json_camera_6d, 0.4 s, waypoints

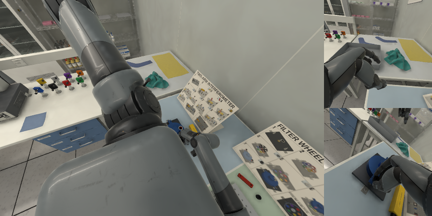R 135 214 709, -9 61 79, -59 -67 46, 13, tips 16 31 123, 25 62 125, 6 59 124, -14 43 56. L -111 -138 780, 46 11 88, 69 58 -43, 37, tips 17 -9 124, 27 -83 125, 6 -44 75, -13 -40 66. Base. Head 66 53. Camera 760, 0 -61 -79
{"right": {"position": [0.135, 0.214, 0.709], "rotation": [-0.806, 0.423, -0.415, -0.586, -0.670, 0.455], "gripper": 0.013, "thumb": [0.016, 0.031, 0.123], "index": [0.025, 0.062, 0.125], "middle": [0.006, 0.059, 0.124], "ring": [-0.014, 0.043, 0.056]}, "left": {"position": [-0.111, -0.138, 0.780], "rotation": [0.555, -0.809, -0.195, 0.691, 0.579, -0.432], "gripper": 0.037, "thumb": [0.017, -0.009, 0.124], "index": [0.027, -0.083, 0.125], "middle": [0.006, -0.044, 0.075], "ring": [-0.013, -0.040, 0.066]}, "base": [0.000, 0.000, 0.000], "head": [1.150, 0.918]}

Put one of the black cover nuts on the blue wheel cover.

{"right": {"position": [0.136, 0.218, 0.715], "rotation": [-0.806, 0.421, -0.416, -0.585, -0.672, 0.454], "gripper": 0.000, "thumb": [0.019, 0.044, 0.119], "index": [0.024, 0.052, 0.121], "middle": [0.006, 0.056, 0.123], "ring": [-0.013, 0.043, 0.056]}, "left": {"position": [-0.111, -0.138, 0.780], "rotation": [0.555, -0.809, -0.195, 0.692, 0.579, -0.432], "gripper": 0.038, "thumb": [0.017, -0.010, 0.124], "index": [0.027, -0.083, 0.125], "middle": [0.006, -0.044, 0.075], "ring": [-0.013, -0.041, 0.066]}, "base": [0.000, 0.000, 0.000], "head": [1.150, 0.918]}
